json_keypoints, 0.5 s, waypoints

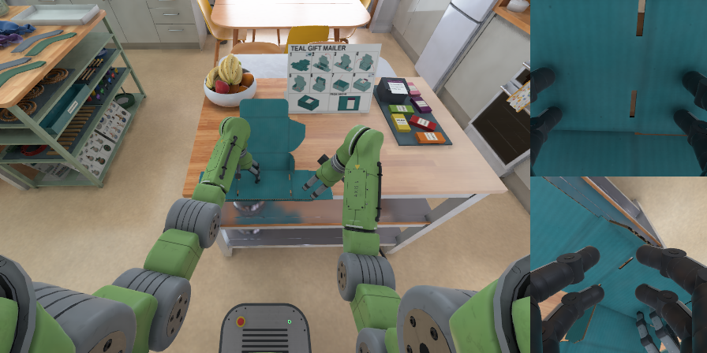R 503 -168 96, 10 29 -95, -72 68 14, 28, tips 18 -22 146, 18 22 146, -18 22 146, -18 -21 146. L 600 91 17, 1 0 -100, -1 100 0, 99, tips 18 57 146, 18 -58 146, -18 -57 146, -18 58 147. Base. Head 0 55. Camera 100 -1 733, 58 0 -82, 0 -100 0
{"right": {"points": [491.2, -203.1, 210.4, 520.0, -184.2, 93.0, 486.0, -151.6, 99.6], "thumb": [18.4, -21.9, 145.9], "index": [18.4, 21.7, 145.7], "middle": [-18.4, 21.8, 145.7], "ring": [-18.4, -20.9, 145.7]}, "left": {"points": [598.4, 90.7, 136.7, 599.3, 150.2, 16.6, 600.5, 30.9, 16.8], "thumb": [18.4, 57.4, 146.1], "index": [18.4, -57.9, 146.2], "middle": [-18.4, -57.4, 146.5], "ring": [-18.4, 57.7, 146.5]}, "base": [0.0, 0.0, 0.000], "head": [-0.001, 0.959]}

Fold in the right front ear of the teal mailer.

{"right": {"points": [457.6, -226.8, 153.7, 483.1, -206.4, 35.6, 448.0, -173.1, 44.0], "thumb": [18.4, -22.3, 146.8], "index": [18.4, 22.8, 146.5], "middle": [-18.4, 22.9, 146.6], "ring": [-18.4, -22.9, 146.4]}, "left": {"points": [595.8, 91.4, 120.8, 595.4, 150.4, 0.7, 595.7, 31.9, 0.9], "thumb": [18.4, 57.5, 147.0], "index": [18.4, -56.9, 148.2], "middle": [-18.4, -57.6, 146.8], "ring": [-18.4, 52.8, 147.7]}, "base": [-0.1, 0.0, 0.000], "head": [0.002, 0.958]}
